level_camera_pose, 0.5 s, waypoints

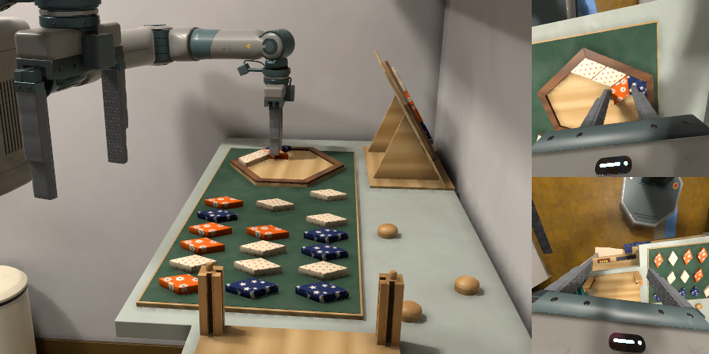R -215 236 724, 0 100 0, 37 0 93, 128. L 25 456 1577, -1 100 0, 12 0 99, 52. Base. Camera 500, 0 32 95, 100 0 0
R446559431500600500537500593128 L506614644499600500512500599052 B500500500

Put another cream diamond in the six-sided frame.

R446559431500600500536500593128 L507611642500600500512500599052
